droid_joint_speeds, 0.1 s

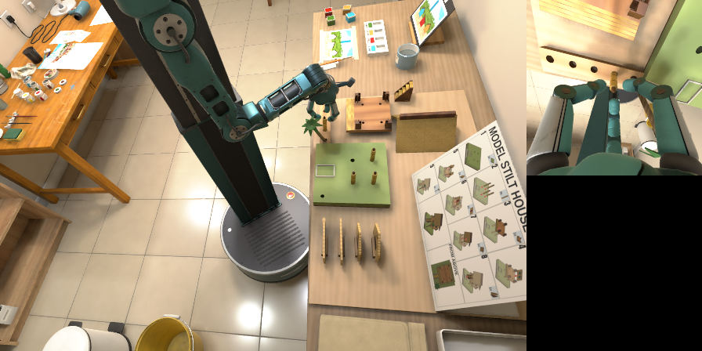R joints -86 1 101 28 -73 134, 53 360 118, 0 1 -100, 66 -75 -1, 30, tips 0 -23 152, 20 12 152, -20 12 152. Torso joints 834. Base. Camera 715 -32 975, -55 8 -83, 45 87 -20

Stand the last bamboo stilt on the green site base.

[-0.03, 0.00, -0.35, 0.05, 0.31, -0.15, 0.80, 0.000, 0.000, 0.000, 0.000, 0.000, 0.000, 0.000, 0.000, 0.000, 0.000, 0.000, 0.000, 0.00]
